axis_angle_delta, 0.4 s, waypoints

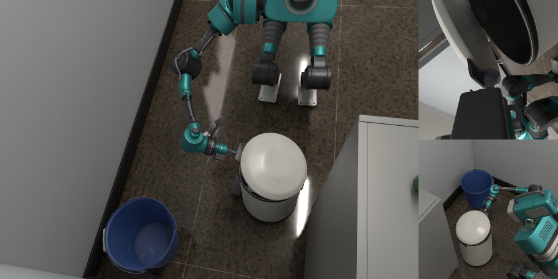R 588 -147 423, -3 93 -38, -28 -37 -89, 40. Camera 1072 -13 1546, -42 -20 -89, -19 97 -13

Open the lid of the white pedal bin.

position: 0.6 5.1 8.5; rotation: 0.40 -0.39 0.83 0.5
